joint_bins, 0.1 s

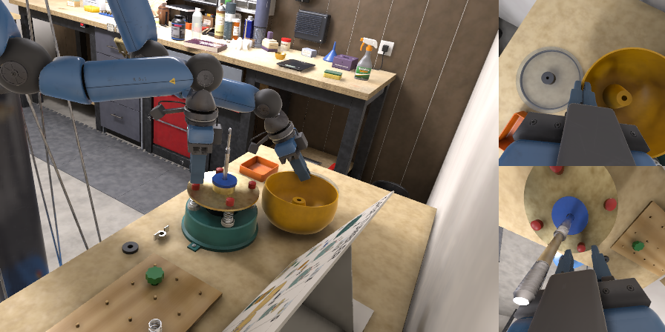R joints -41 28 71 0 -99 0, 472 127 155, 0 0 -100, 66 -76 0, 36. L joints 17 16 71 -7 -52 3, 625 408 93, 51 26 -82, 33 -94 -10, 6. Torso joints 845. Camera 904 -464 572, -40 79 -47, 85 51 12

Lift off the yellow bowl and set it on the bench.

128 128 127 128 128 128 99 128 128 127 128 128 128 0 128
